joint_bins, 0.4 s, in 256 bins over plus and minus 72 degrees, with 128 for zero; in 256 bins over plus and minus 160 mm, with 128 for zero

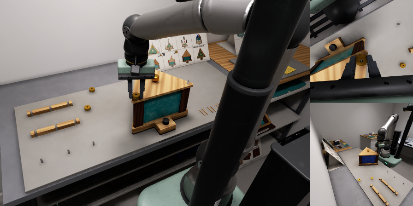R joints -12 -8 6 123 1 65 -141, 350 100 189, 0 0 -100, 37 93 0, 24. Torso joints 462. Base. Camera -210 366 660, 66 -40 -63, -48 -88 6

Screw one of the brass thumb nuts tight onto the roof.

135 127 134 129 129 127 210 33 128 128 128 128
